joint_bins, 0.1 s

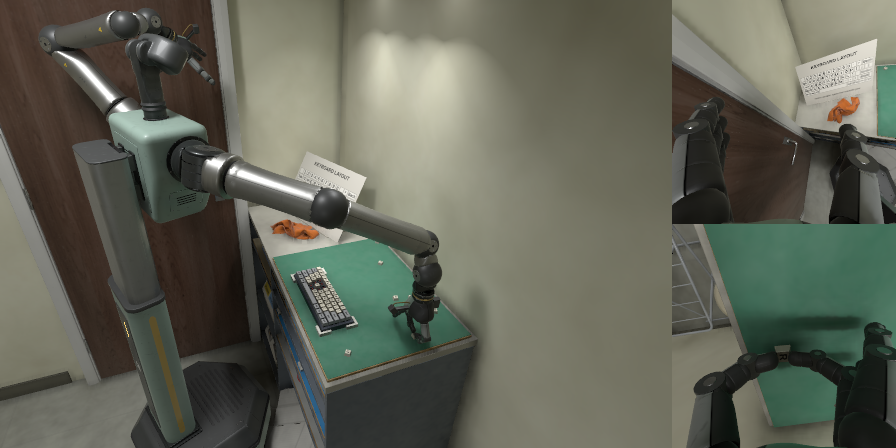R joints 78 67 -114 44 -61 23 9, 436 -705 28, 1 4 -100, 42 91 4, 9, tips 0 -15 129, 23 91 138, 0 12 131, -23 91 137. L joints 31 143 50 132 -74 45 -128, 329 243 675, 75 16 -64, -17 -89 -42, 126, tips 0 76 145, 23 -74 147, 0 -74 147, -23 -74 147. Torso joints 845. Base. Camera -322 -1169 871, 59 64 -48, 74 -67 2

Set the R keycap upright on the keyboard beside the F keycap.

129 140 138 155 126 111 154 0 128 128 128 128 128 128 128 128 128 128 128 128 128 128 128 128 128 128 128 255 128 128 128 128 128 128 128 128 128 128 128 128 128 128 128 128
